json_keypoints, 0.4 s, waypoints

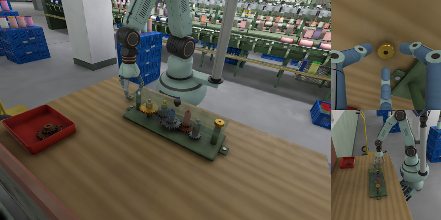R 292 -73 40, 0 0 -100, 9 100 0, 51, tips 0 -33 146, 29 17 146, -29 17 147. Base. Camera 841 449 446, -72 -42 -55, -54 84 8
{"arm": {"points": [291.9, -73.2, 159.9, 288.6, -108.7, 40.0, 294.8, -38.1, 39.8], "thumb": [0.0, -33.1, 146.3], "index": [29.4, 16.8, 146.1], "middle": [-28.9, 16.6, 146.7]}, "base": [0.0, 0.0, 0.000]}

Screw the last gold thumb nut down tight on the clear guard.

{"arm": {"points": [291.8, -73.3, 143.0, 289.1, -102.5, 23.0, 294.2, -44.5, 22.9], "thumb": [0.0, -26.3, 147.2], "index": [24.6, 13.7, 147.1], "middle": [-20.9, 11.8, 146.7]}, "base": [-0.1, 0.0, 0.000]}
